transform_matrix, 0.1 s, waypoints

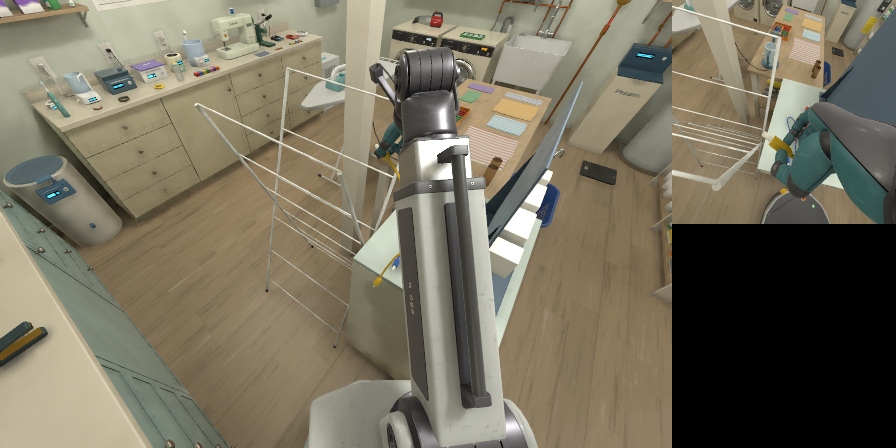R 541 61 1331, 8 45 -89, 63 -71 -30, 0, tips 19 37 105, 19 59 104, 7 32 70, -8 29 63, -17 31 56. Base. Head 0 49. Camera 32 171 1682, 66 0 -75, 0 -100 0
matrix: 0.770 0.632 0.082 0.541 0.539 -0.715 0.446 0.061 0.341 -0.299 -0.891 1.331; gripper: 0.000; thumb: 0.019 0.037 0.105; index: 0.019 0.059 0.104; middle: 0.007 0.032 0.070; ring: -0.008 0.029 0.063; little: -0.017 0.031 0.056
base: 0.000 0.000 0.000
head: 0.000 0.849

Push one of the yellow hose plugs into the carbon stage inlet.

matrix: 0.749 0.661 0.032 0.537 0.575 -0.674 0.465 0.071 0.329 -0.330 -0.885 1.333; thumb: 0.021 0.062 0.082; index: 0.024 0.039 0.089; ring: -0.008 0.028 0.062
head: 0.003 0.831
